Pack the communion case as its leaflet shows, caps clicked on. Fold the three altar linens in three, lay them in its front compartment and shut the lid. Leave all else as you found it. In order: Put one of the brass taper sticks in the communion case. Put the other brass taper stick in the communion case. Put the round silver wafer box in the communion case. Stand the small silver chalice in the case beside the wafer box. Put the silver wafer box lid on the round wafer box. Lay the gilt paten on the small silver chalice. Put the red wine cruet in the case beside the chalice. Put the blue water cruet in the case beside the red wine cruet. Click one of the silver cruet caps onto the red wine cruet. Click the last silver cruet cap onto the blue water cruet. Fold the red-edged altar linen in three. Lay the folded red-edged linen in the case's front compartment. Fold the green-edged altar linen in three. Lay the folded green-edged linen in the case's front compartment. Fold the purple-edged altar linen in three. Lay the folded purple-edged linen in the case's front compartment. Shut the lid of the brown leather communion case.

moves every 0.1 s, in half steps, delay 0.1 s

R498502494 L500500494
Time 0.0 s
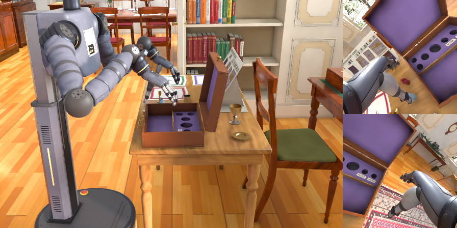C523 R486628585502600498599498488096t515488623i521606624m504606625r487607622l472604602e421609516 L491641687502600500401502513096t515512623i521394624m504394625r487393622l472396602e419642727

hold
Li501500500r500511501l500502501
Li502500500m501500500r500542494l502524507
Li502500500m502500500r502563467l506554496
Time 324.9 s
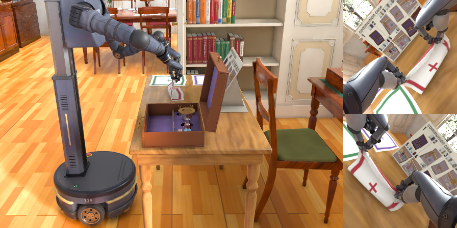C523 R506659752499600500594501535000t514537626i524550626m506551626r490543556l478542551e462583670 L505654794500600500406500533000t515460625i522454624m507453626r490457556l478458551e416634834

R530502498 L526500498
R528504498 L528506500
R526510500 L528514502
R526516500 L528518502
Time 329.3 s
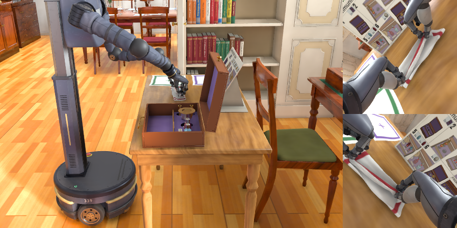C523 R512680751499600500594501535000t514537626i524550626m506551626r490543556l478542551e460595677 L502680793500600500406500533000t515460625i522454624m507453626r490457556l478458551e406638831

R500508498 L500506500
R500508498
R500508500 L498504500
R500506500 L498504500
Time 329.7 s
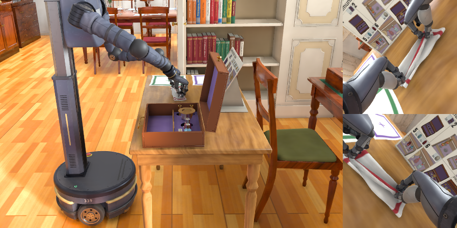C523 R512682751499600500594501535000t514537626i524550626m506551626r490543556l478542551e459596678 L502681793500600500406500533000t515460625i522454624m507453626r490457556l478458551e406638831

hold
L500502500
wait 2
R500502500
hold
R498500500t501514496i498496499m500495497r500500501l500500501 Lt503473488i498511495m498511493r500501501l500500501
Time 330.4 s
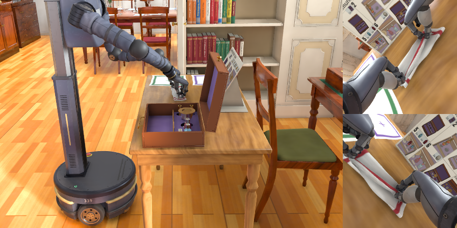C523 R512683751499600500594501535000t514537626i524550626m506551626r490543556l478542551e459597678 L502682793500600500406500533000t515460625i522454624m507453626r490457556l478458551e406638831

R496500500t501501498i500507501m501507499r500499502e502496498 Lt501487494i501497500m499500496r500502503l500500503
R494500500t501487499i500518501m500517500r500498505l501499504e502496498 Lt500504498i502488501m500487499r500503508l501502506
R494500500t500482499i501521501m500521500r500498508l501498505e500498498 L498500502t500510500i503484502m500484500r500501505l501502507
R494500500t500483500i500520498m500516500 Lt500513501i503483500m500485501r500500503
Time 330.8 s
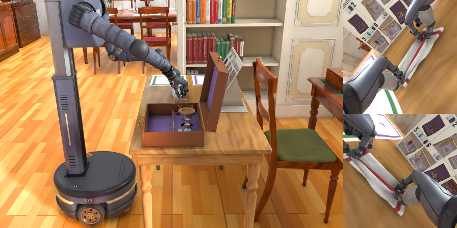C523 R511683751499600500594501535022t515528625i524563627m506566626r490541561l479541555e459596677 L502682793500600500406500533005t515463623i522444626m506442624r490460562l479460557e406638831

R494502500i499516496m500508499r500499505 L498500500t500508501i502491500m500493501r500500502l500501503
R494500502i499510497r500500502l500500502 Lm500498500
R496500502i500501500 Lm500501500r500500502
R496500500i500497502l500500502 Lr500500502
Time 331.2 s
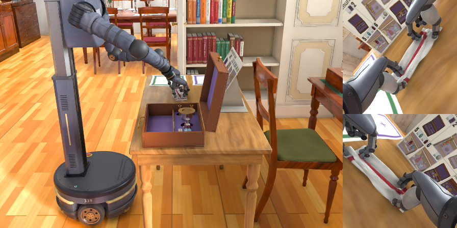C523 R510683751499600500594501535042t515519625i523578624m506574625r490540566l478540558e459596677 L502682793500600500406500533021t515471624i524435626m506435625r490460564l478461560e406638831

R494500500 L498500500t500499500
R494500500
R494500500i500499500l501499501
R494500502 L498498500
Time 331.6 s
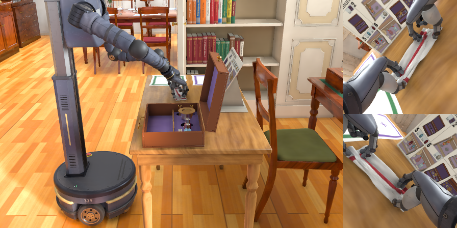C523 R509683751499600500594501535041t515519625i523575626m506574625r490540566l478540559e459597677 L502682793500600500406500533020t515471624i524435626m506436625r490460566l478461560e405638832

R494500502
R494500500 L498500500
R494500500
hold
